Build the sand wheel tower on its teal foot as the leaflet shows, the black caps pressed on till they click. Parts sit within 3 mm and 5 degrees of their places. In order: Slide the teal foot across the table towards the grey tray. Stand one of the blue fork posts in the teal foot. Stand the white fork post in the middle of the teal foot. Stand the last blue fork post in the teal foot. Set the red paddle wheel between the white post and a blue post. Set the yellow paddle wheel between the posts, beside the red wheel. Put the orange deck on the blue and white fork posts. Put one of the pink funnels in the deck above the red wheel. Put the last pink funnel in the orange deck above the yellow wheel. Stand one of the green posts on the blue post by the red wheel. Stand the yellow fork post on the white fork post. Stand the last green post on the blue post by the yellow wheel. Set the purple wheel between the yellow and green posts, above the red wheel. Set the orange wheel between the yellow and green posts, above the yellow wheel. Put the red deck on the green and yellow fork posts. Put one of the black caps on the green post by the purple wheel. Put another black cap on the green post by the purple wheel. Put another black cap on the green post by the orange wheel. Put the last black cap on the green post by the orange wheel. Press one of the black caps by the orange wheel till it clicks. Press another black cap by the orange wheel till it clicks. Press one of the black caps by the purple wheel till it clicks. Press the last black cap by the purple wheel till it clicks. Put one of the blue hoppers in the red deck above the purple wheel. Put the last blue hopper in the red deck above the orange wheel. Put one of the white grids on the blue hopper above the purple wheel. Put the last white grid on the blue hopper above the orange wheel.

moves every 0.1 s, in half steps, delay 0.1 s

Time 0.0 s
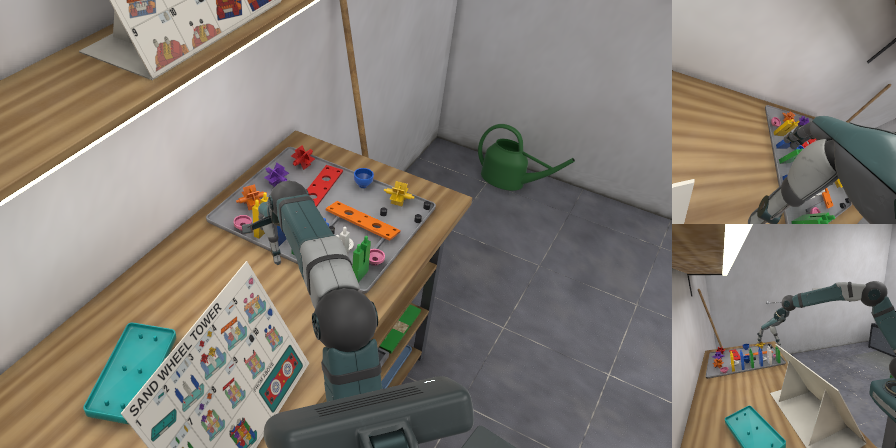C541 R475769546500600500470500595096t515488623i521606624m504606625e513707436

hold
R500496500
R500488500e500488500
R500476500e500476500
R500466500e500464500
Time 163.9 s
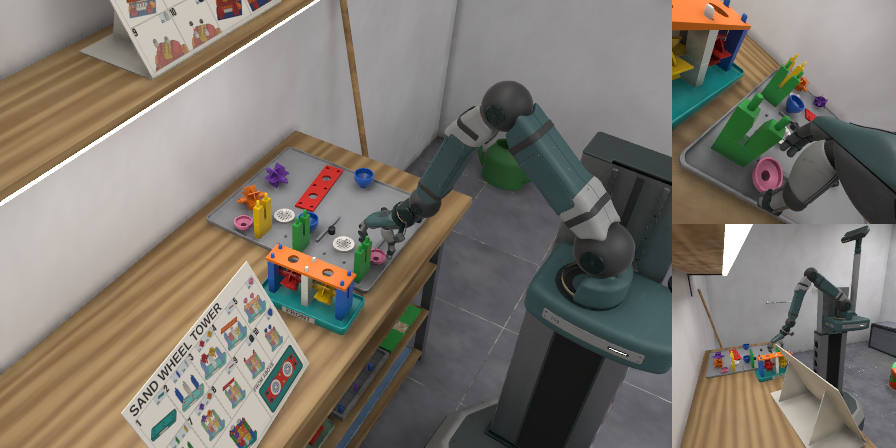C541 R539814592500600500423500563064t515508624i521586626m504586625e591682554

R498528501
R500526500
R500516500
hold
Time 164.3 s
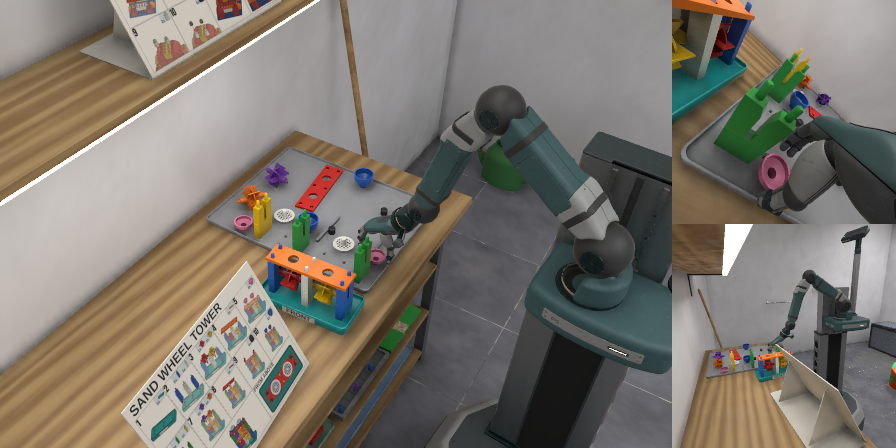C541 R539820592500600500423500563064t515508624i521586626m504586625e589686556

hold
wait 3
R499498498
hold
hold
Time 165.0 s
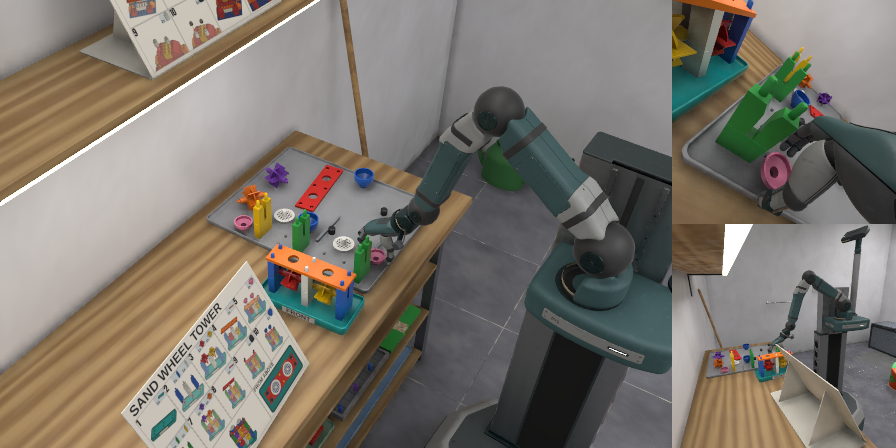C541 R538820592500600500423500563064t515508624i521586626m504586625e589686556

hold
Rt500505500i500496500m500495500
hold
Rt500505500m500495500
Rt500504500i500496500m500495500
Rt500504500i500496500m500495500
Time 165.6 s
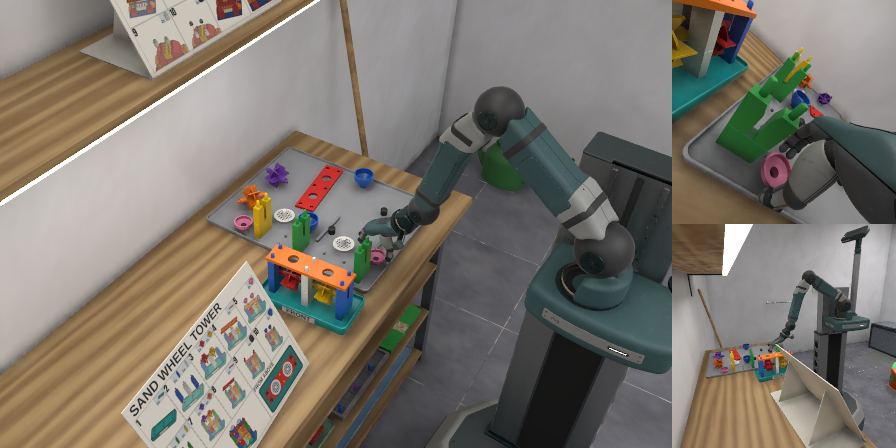C541 R538820592500600500423500563055t515512624i521582626m504581625e589686555

Rt500504500i500495500m500495500
Rt500504500i500495500m500495500
Rt500504500i500494500m500495500
Rt500499500i500494500m500501500
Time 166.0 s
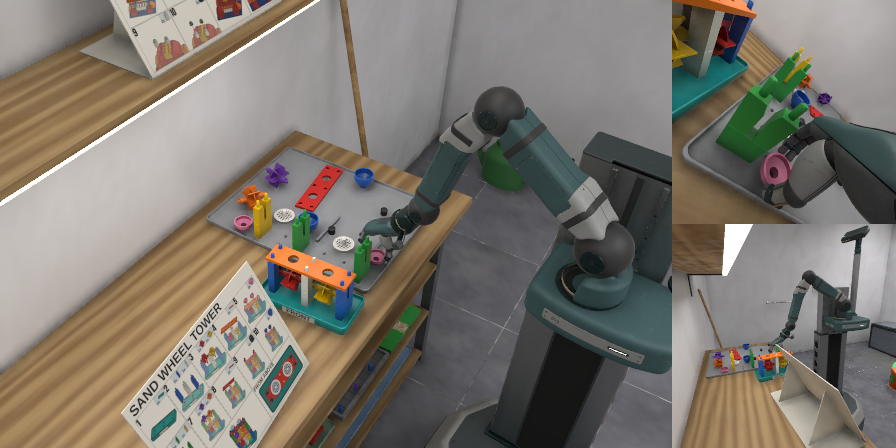C541 R539820592500600500423500563047t516515624i521577626m504576625e589686555

Rt500502500i500498500m500499500
Rt500507499i500497499m500498499
Rt500509499
R500490500t500509499i500496499m500497499
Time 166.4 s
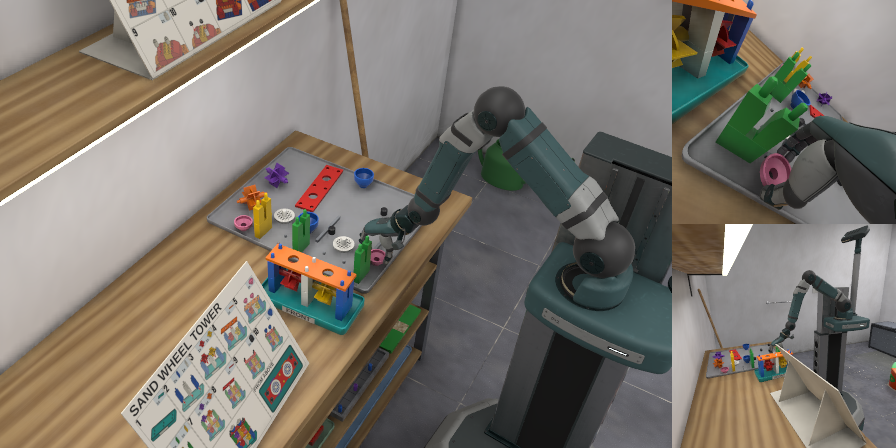C541 R538820592500600500423500563046t515515625i521575626m504575625e589686555

R500470500i500495499
R502450499
R500434500t501507499
R500420500
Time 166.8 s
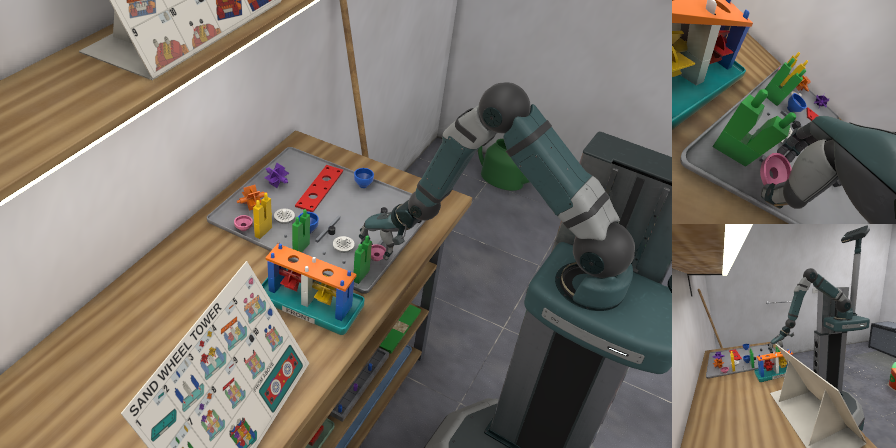C541 R539814592500600500423500563044t515516624i521575625m504575625e592681553

R500406500
R497402499
R494404496
R476420488498496501500
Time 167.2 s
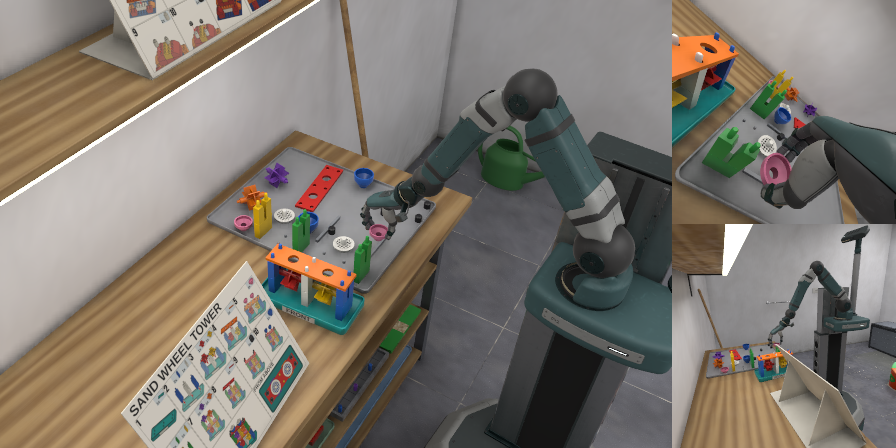C541 R538795592500600500423500563044t516516624i521575625m504575625e601669546

R448446478498492501500
R423470467498486501500
R411486457498484501500
R408492450498484501500
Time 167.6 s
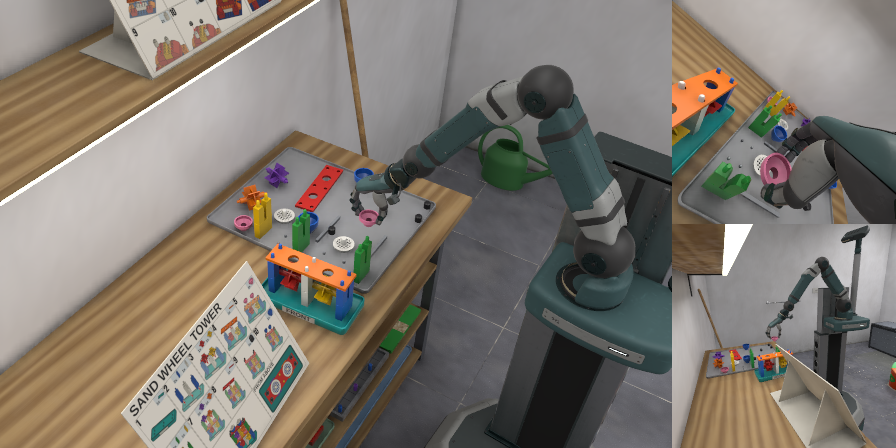C541 R529783588500600499419500559044t516516624i521575625m504575625e603665540

R408492445499484503500
R410492440499484503500
R414494434498484501500
R418494432498484501500
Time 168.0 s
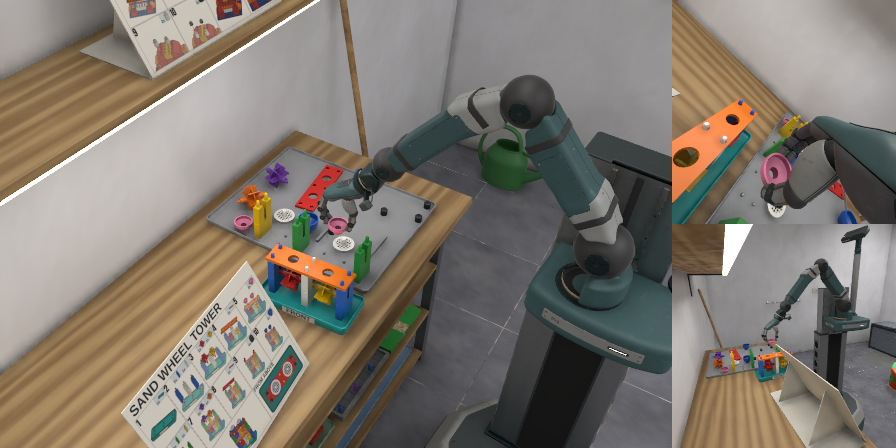C541 R510781577499600498413500549044t516516624i521575625m504575625e595669537

R423492435499486503500
R437494442499488503500
R453496455498490501500
R473498472
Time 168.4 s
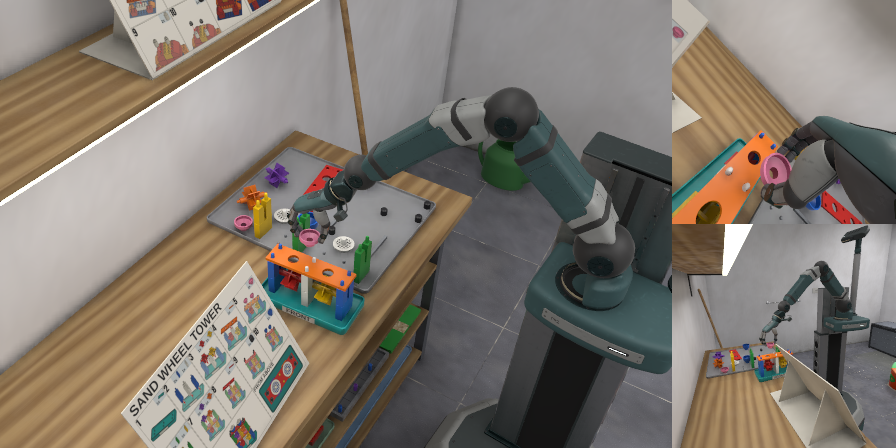C541 R494780564499600497408500539044t516516624i521575625m504575625e588673533

R488498488
hold
R501500497501500502500
hold
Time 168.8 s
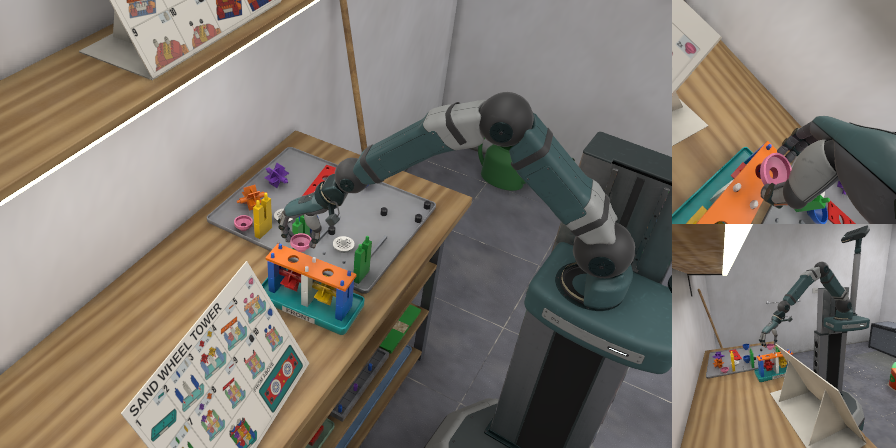C541 R490780561499600497407501537044t516516624i521575625m504575625e586675531

hold
R492502501502496499500
R482508503504492498500
R477522503506490498500
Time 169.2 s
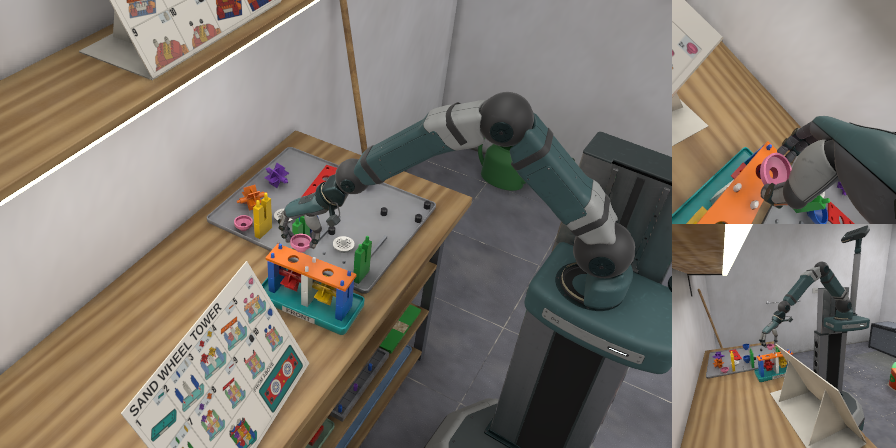C541 R490780561499600498407500536044t516516624i521575625m504575625e586675531

R477532503506490498500
R486532502504494498500
R494522500
R500512500
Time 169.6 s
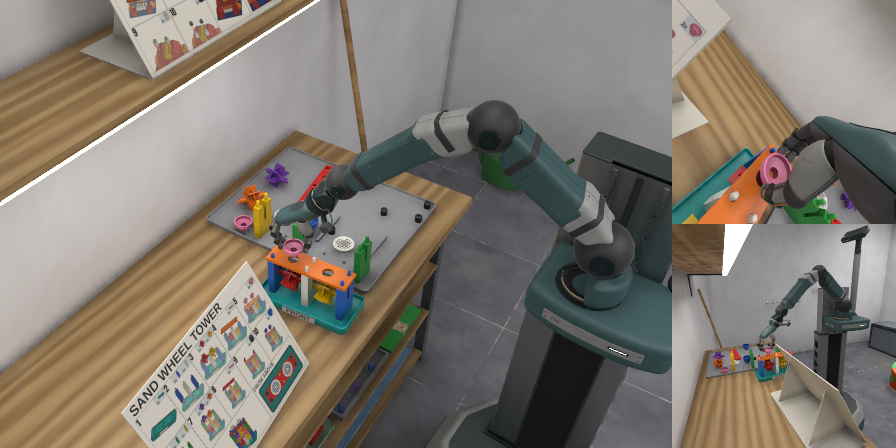C541 R486786561501600501405501531044t516516624i521575625m504575625e581680532

R500506500
R500504500
hold
hold
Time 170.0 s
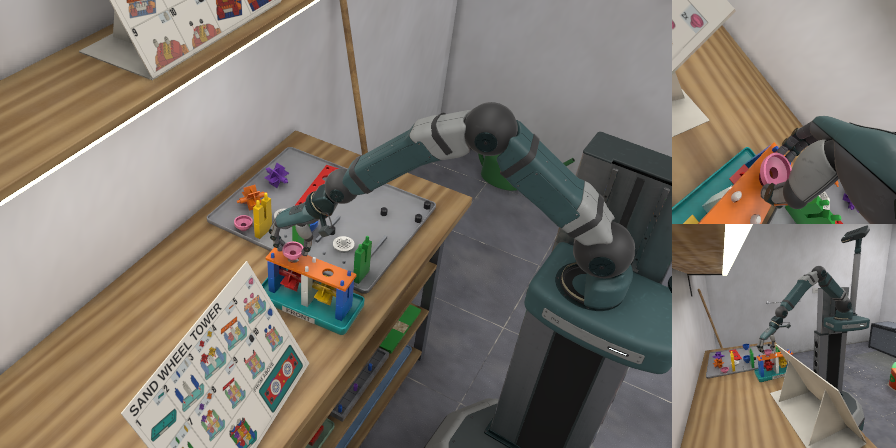C541 R485787561501600501405500531044t516516624i521575625m504575625e580681533

hold
R501502502
R501506502
R501510502
R500512500
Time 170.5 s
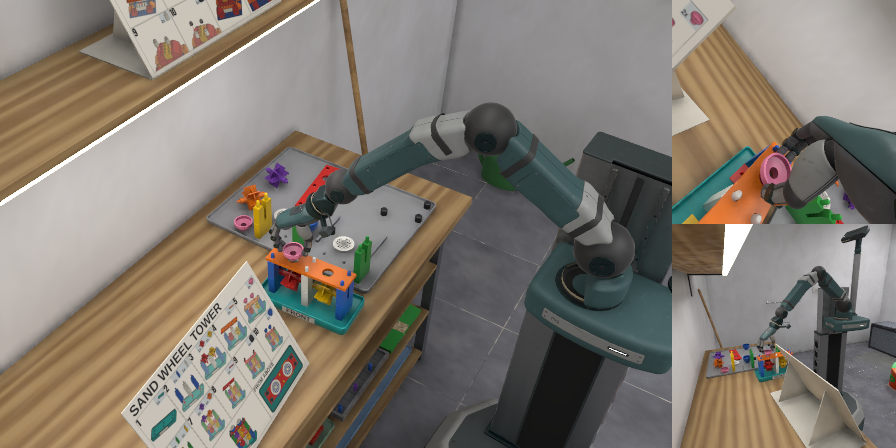C541 R486788562501600501405500531044t516516624i521575625m504575625e580681533

R500512500
R500512500
R500512500
R500512500
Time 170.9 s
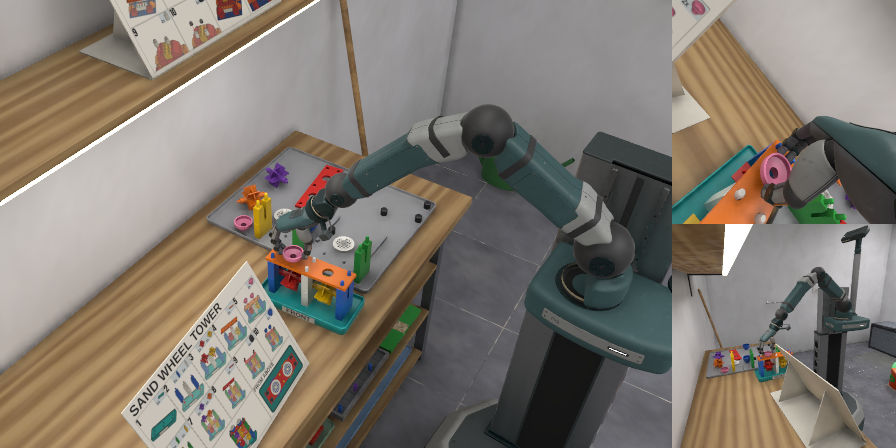C541 R486791562501600501405500531044t516516624i521575625m504575625e579683533

R502508499
hold
hold
hold
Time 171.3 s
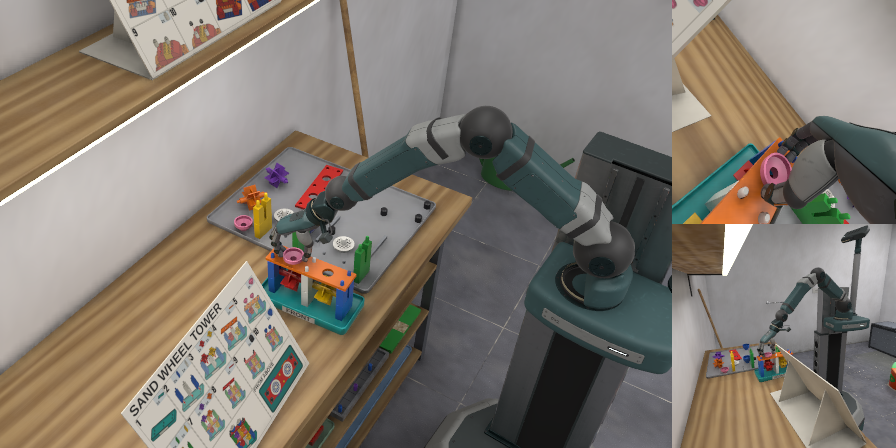C541 R486792562501600501405500531044t516516624i521575625m504575625e578683533

Rt500506500i499497500m500498500
Rt500502500i500499500m500499500
Rt500499500i500501500m500501500
Rt500497500i500503500m500503500
Rt500495500i500505500m500505500
Rt500494500i500507500m500507500
Rt500497500i500505500m500505500
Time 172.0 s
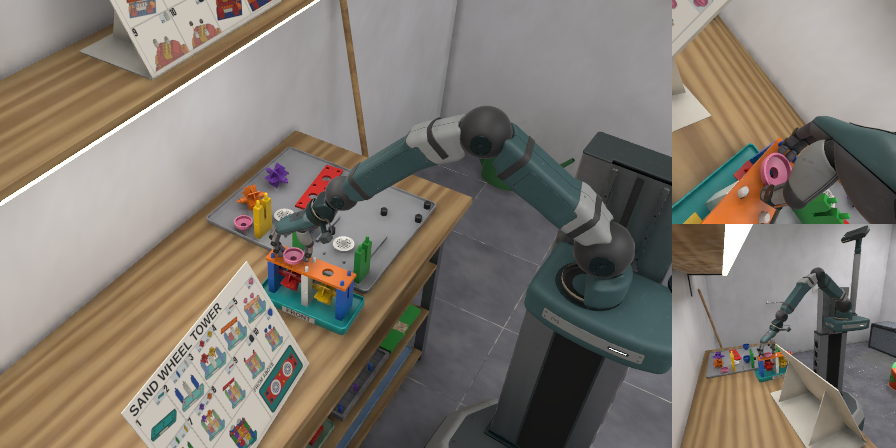C541 R486792562501600501405500531052t516512624i521579625m504579625e578683533

hold
R500496500t500501500
R500478500
R500458500
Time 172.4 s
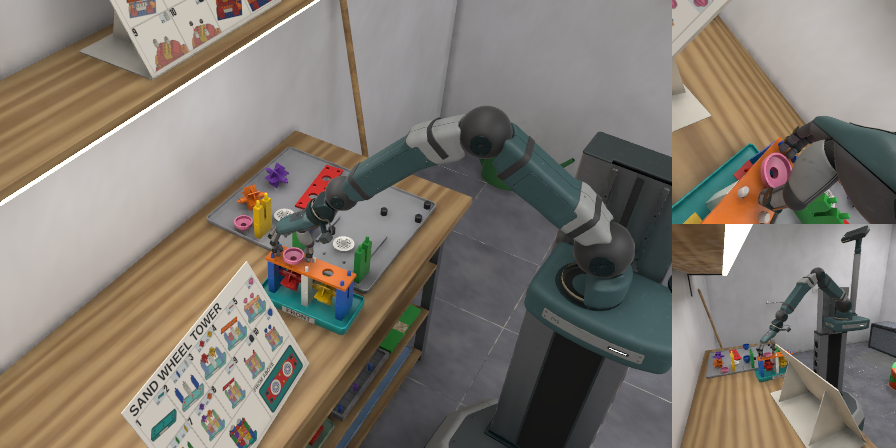C541 R486792562501600501405500531058t515510624i521583625m504583625e579683533

R500436500
R500420500
R500406500
R498398496
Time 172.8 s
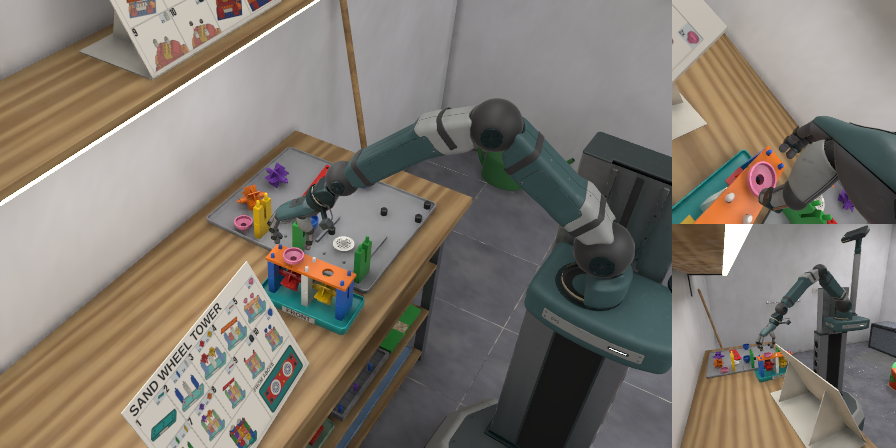C541 R486777562501600501405500531057t515511624i521583625m504583625e585675531

R491404489499496498500
R481418475499494498500
R465446452500490500500
R453472429500486500500
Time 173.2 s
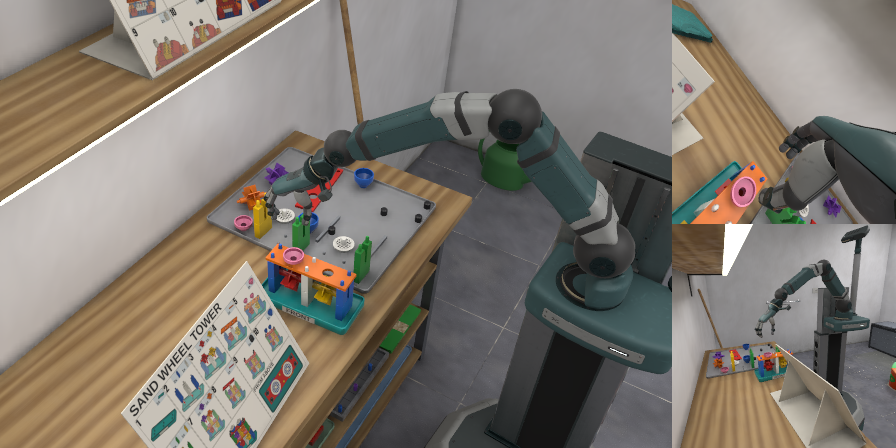C541 R484760559501600501404501529057t515511624i521583625m504583625e589671529

R447488414500484500500
R446492406498484501500
R450492402498484501500
R451492399498484501500
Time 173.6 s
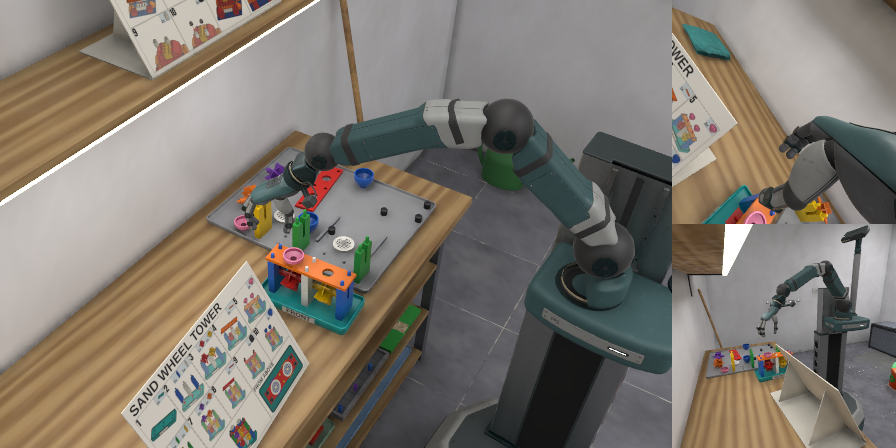C541 R473756543501600501402501518057t515511624i521583625m504583625e584674523

R455492397498484501500
R459492396500484500500
R462490394498484501500
R464492394498484501500
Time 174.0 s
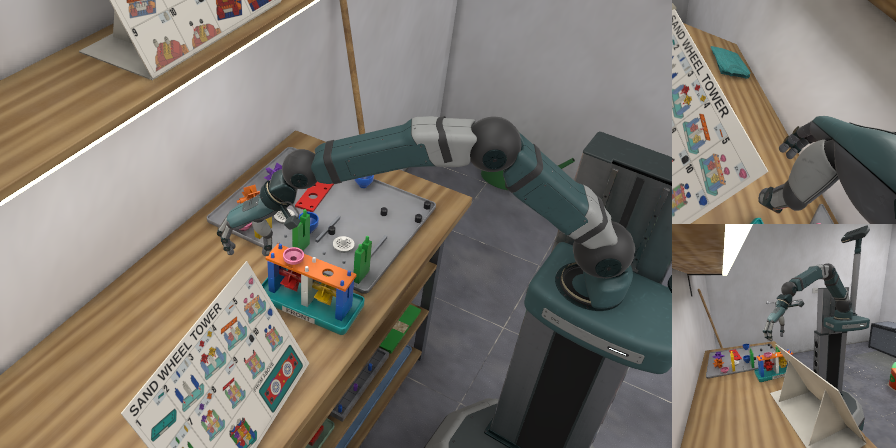C541 R464754522501600501400501506057t515511624i521583625m504583625e578680516

R469492394498484501500
R473492394498484501500
R478492396498486501500
R482492404498486501500
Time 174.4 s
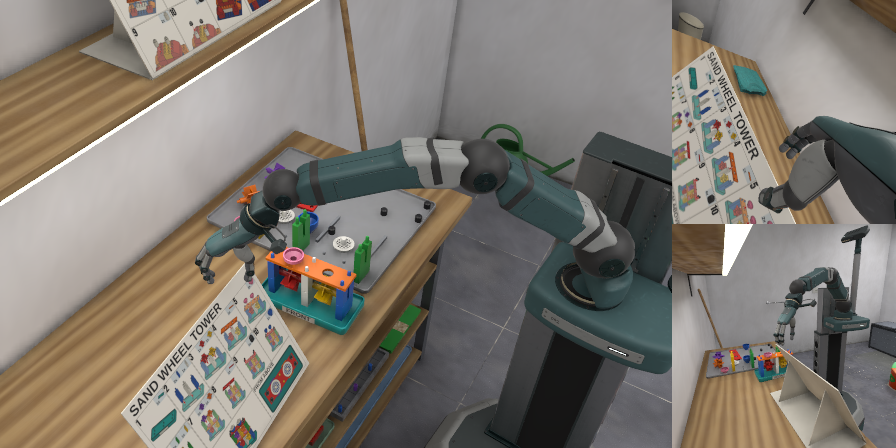C541 R457752500501600501400501495057t515511624i521583625m504583625e573686508

R487494423500490500500
R493496447500492500500
R497498471
hold
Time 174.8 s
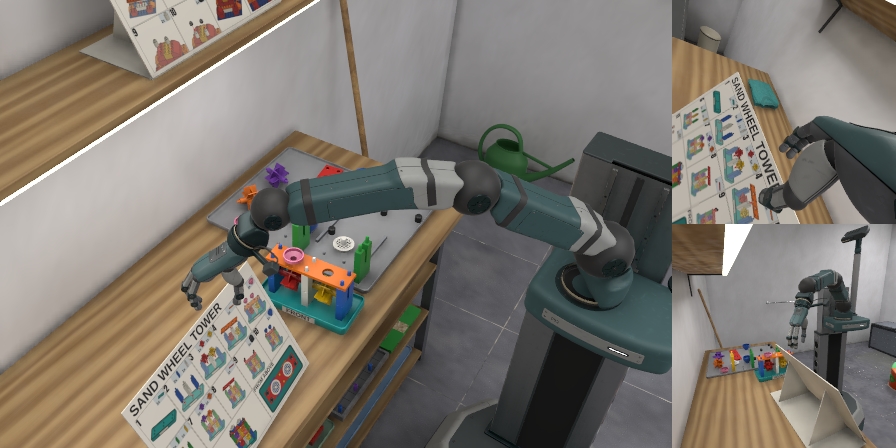C541 R454751483501600501401501487057t515511624i521583625m504583625e569692502

hold
hold
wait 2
R502500499
hold
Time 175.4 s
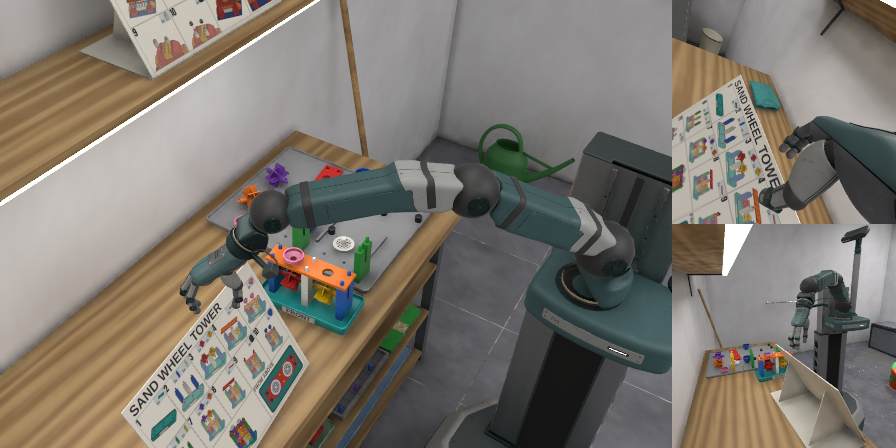C541 R454751482501600500401501486057t515511624i521583625m504583625e569693501

hold
hold
B500500497
B500500485
B500500468
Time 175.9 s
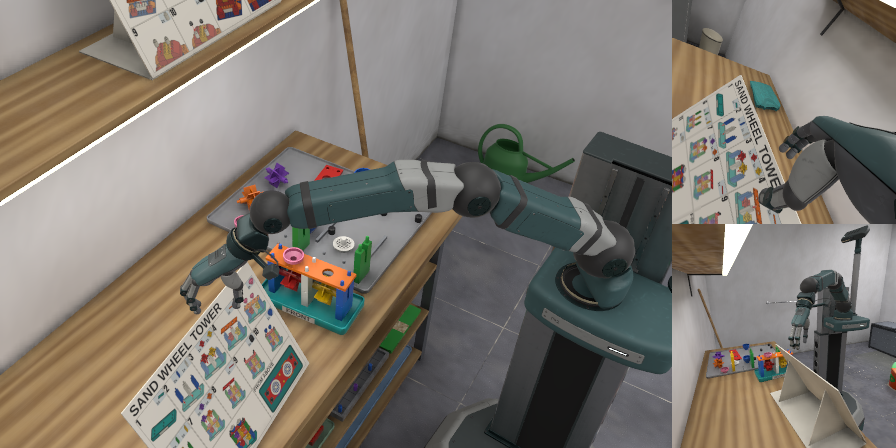C541 R454751483501600500401501487057t515511624i521583625m504583625e569693503

R499500503 B500500451
R499500503 B500500439
R499498503 B500500432
B500500430
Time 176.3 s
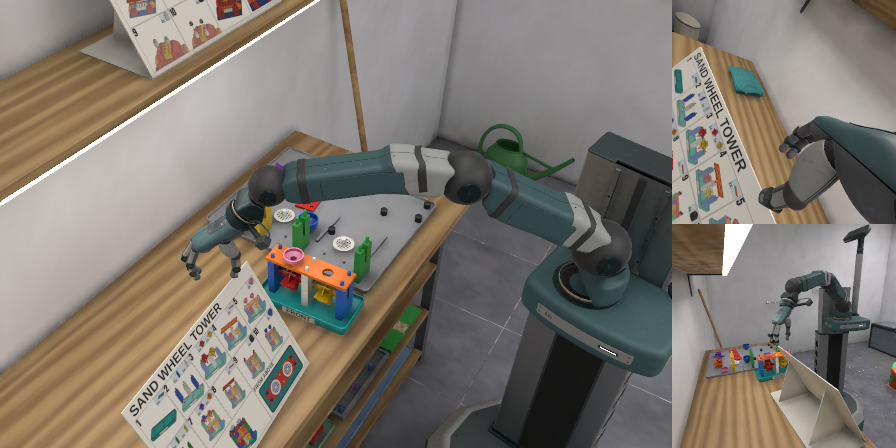C541 R450751508501600500400501499057t515511624i521583625m504583625e567693512

B500500433
B500500440
B500500450
B500500464
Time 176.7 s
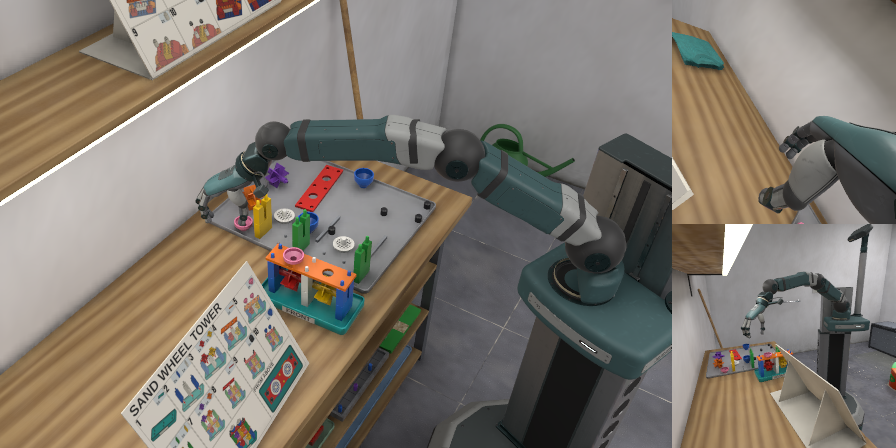C541 R452751552501600500402501521057t515511624i521583625m504583625e567693532

R500500497 B500500481
B503500490
R500500497 B511500485
B522499468
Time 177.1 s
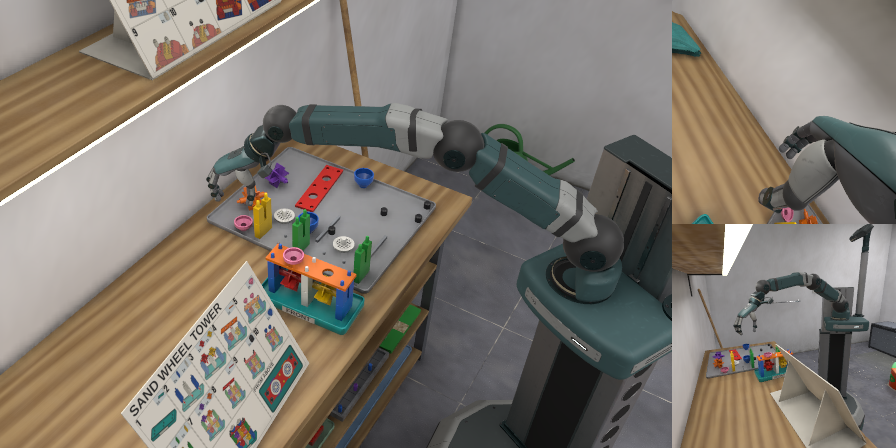C541 R453750563501600500404501527057t515511624i521583625m504583625e566693535

R496504502 B532499451
R497502503 B540498440
B545497433
B547497429
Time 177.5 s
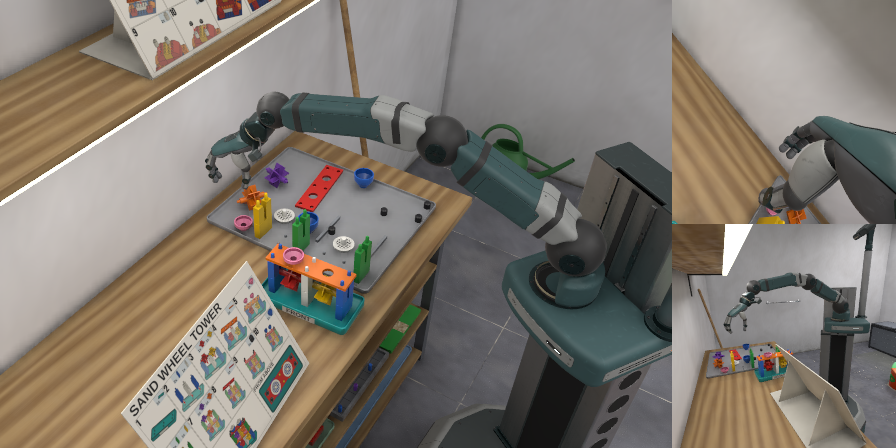C541 R449751582501600500408501538057t515511624i521583625m504583625e558693540

R499502502 B546497432
B542498439
B535498449
B525499462
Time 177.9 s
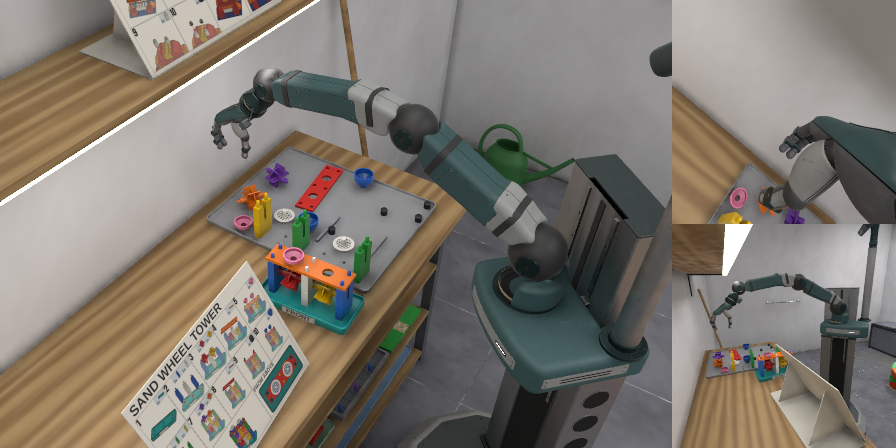C541 R447751613501600500417501556057t515511624i521583625m504583625e546693550

R503498499 B514499478
hold
R501496496
hold
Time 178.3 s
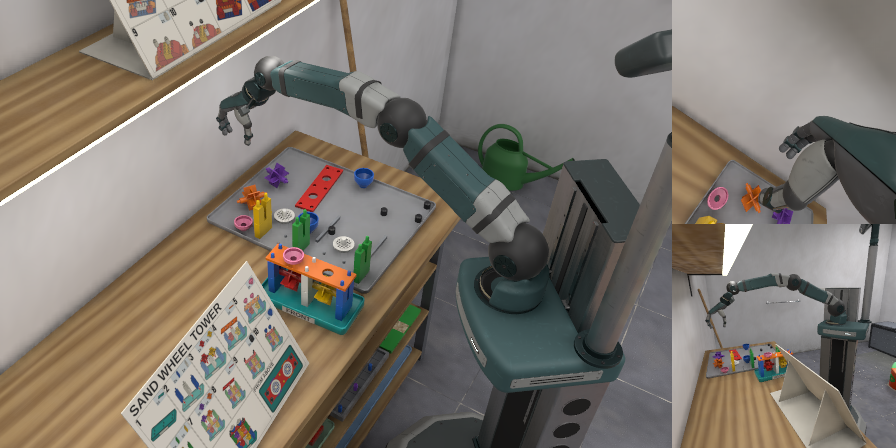C541 R448751624501600499422501562057t515511624i521583625m504583625e542693554

hold
hold
hold
R500520500t500505500i500495500m500495500
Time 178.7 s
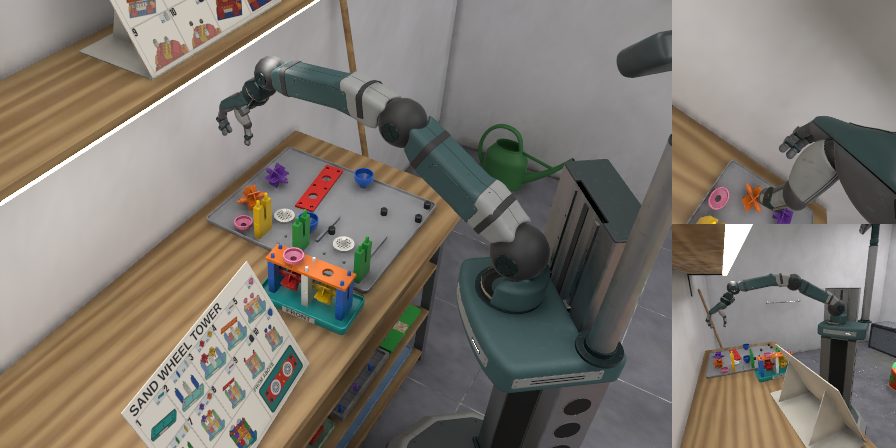C541 R448751623501600499421501562057t515511624i521583625m504583625e542693554

R497546501t500512500i500488500m500488500
R494572504t500512500i500488500m500488500
R492592505t500511500i500488500m500488500
R492602505t500510500i500488500m500488500
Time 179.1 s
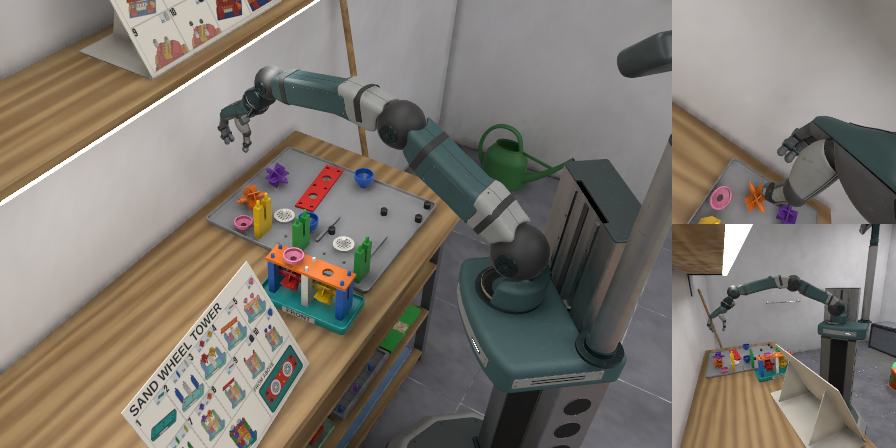C541 R448759624501600499421501562039t516520624i521573626m504573625e541695555

R492606503t500510500i500494500m500495500
R492606503501500503500t500503500i500495500m500495500
R492606503t500504500
R492606503t500502499i500496499m500498499
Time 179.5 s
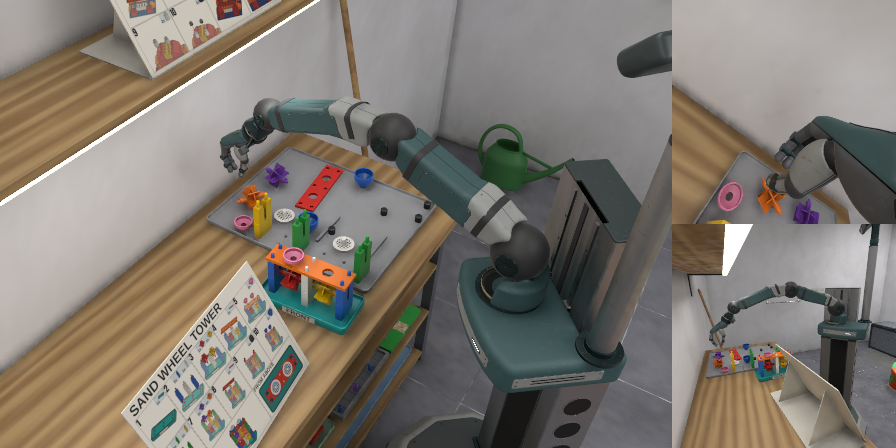C541 R446784625500600500422501562018t516530625i521563626m504563626e537708558

R493604506t499502500i500499500m500499500
R494596504
R495584502i500501500
R497562501
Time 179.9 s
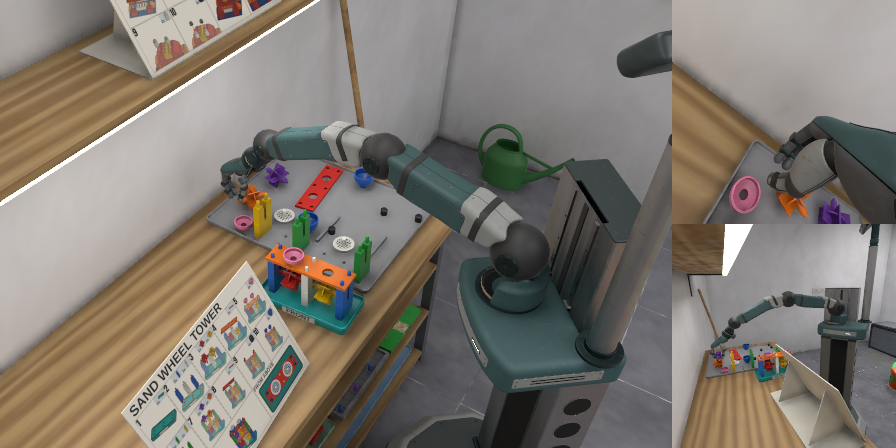C541 R444803626500600500422501562015t515532624i521561626m504562625e534719560

R499542502
R499522502
R500510500
hold
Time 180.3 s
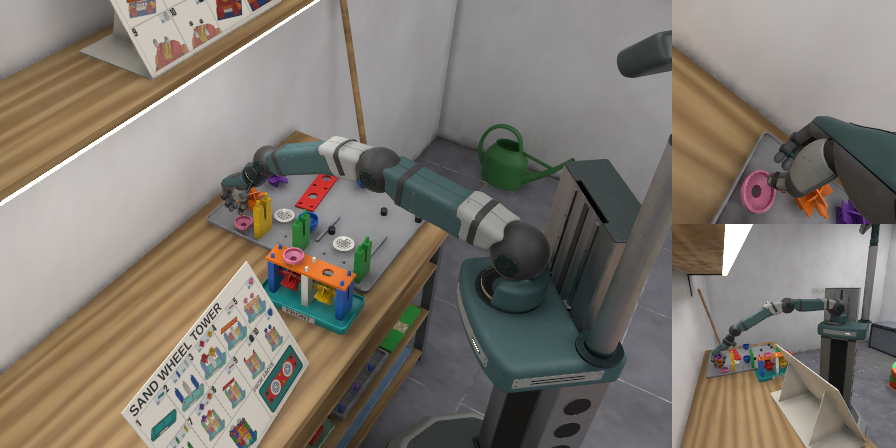C541 R444813626500600500421500562015t515532625i521561625m504562626e533728560

hold
R500500500
hold
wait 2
R500512500
